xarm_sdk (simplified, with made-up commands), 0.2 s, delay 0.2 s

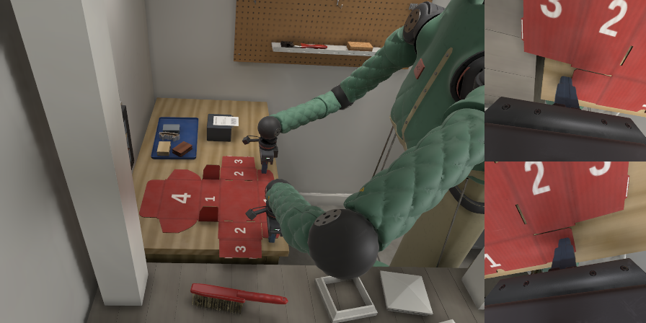R 565 -181 795, 0 0 -100, 6 -100 0, 0. L 540 176 792, 0 0 -100, 6 -100 0, 0. Base. Camera 663 1015 1771, 0 -79 -62, -100 -4 6
right.set_servo_cartesian([564.9, -180.8, 794.9, 179.9, 0.0, 3.6])
right.set_gripper_position(0)
left.set_servo_cartesian([540.3, 176.3, 792.1, -179.9, -0.1, 3.5])
left.set_gripper_position(0)
base.move(0.0, 0.0, 0.0)

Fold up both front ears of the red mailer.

right.set_servo_cartesian([564.3, -180.1, 790.6, 180.0, 0.0, 3.6])
left.set_servo_cartesian([540.9, 163.5, 817.1, -179.9, -0.1, 3.5])
left.set_gripper_position(3)
base.move(-0.1, 0.1, 0.0)
